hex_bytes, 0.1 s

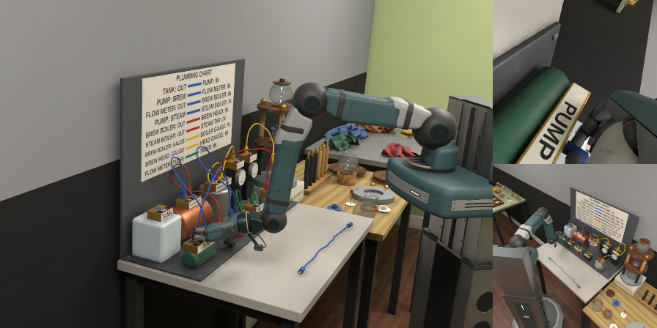R -108 677 1619, -74 26 63, -65 -1 -76, 0, tips 16 35 106, 18 56 109, 7 45 63. Base. Camera 777, 2 27 96, 100 -6 0

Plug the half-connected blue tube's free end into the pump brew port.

8287FA80F800800800FFF8008008007EF80680E800800800801800803
